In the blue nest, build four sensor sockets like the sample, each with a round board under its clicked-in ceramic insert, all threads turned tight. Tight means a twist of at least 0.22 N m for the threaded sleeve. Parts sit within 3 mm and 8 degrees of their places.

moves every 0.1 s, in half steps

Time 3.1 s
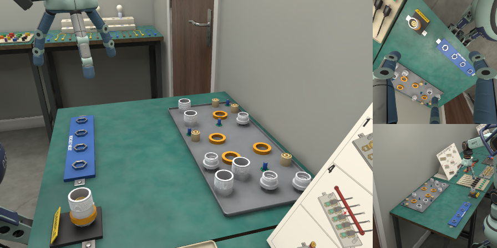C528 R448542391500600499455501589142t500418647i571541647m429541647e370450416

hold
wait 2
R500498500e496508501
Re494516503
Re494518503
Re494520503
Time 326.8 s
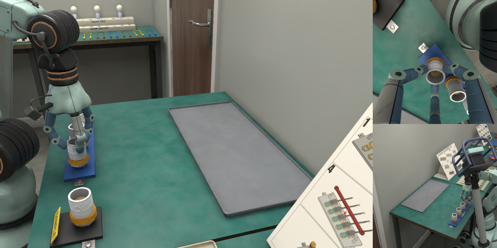C528 R435593398500600500444500583036t500475647i524514647m477514647e351515409

Rt500506497i491495496m508495496
Rt500508496i487493494m510493495
Ri488493495
R500500500500504500500m510495496
R499500498500526500500i490494496
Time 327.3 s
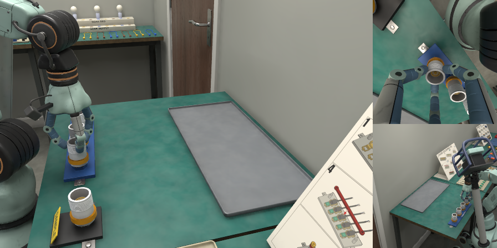C528 R435594398500600500445500584034t500476646i522513646m478513646e351515409

R499502498500556500500
R500502500500584500500
R500502500500606500500
R498504501501614502500i488494495m510494496
R498504501501614502500t500509497i486493495m511492496
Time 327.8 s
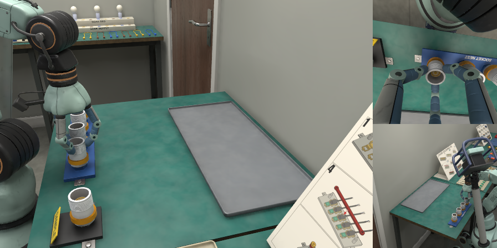C528 R435594398500600500522500597034t500476646i523513646m478513646e350515410

R498502501499616503500t500510497i485492494m512492495
R498502501498616501500t500511496i484492493m513491494
R500504500500614500500m513492494
R499504503500616500500
R501502502500616500500
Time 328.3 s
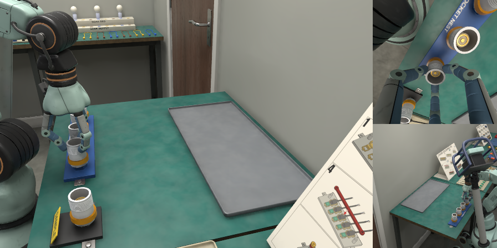C528 R434594398500600499597500524034t500476646i522513646m479513646e350515408

R501502502502614499500
R501502504500616500500
R501502502500616500500
R503502501500616500500
R503502501500616500500
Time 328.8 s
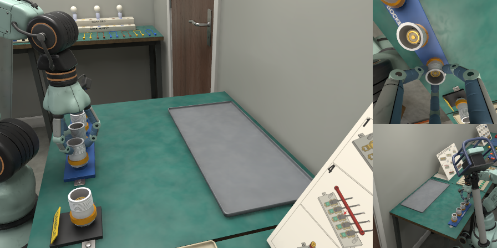C528 R434594398500600499567500425034t500476646i522513646m478513646e350515407

R503504501500616500500
R503502501500612500500
R503502501500608500500
R503504501500598500500
R502502499500584500500i483495494m511488495
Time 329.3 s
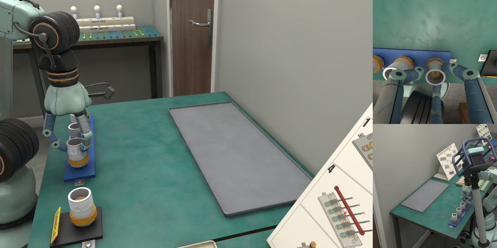C528 R435594399499600500471500404033t500477646i524508646m481517645e351514407

R502502499500572500500i482499494m509484494
R503502501500558500500i481502494m507482494
R502502499500546500500i481504494m506479494
R500502500499528498500i482507495m506478494
hold
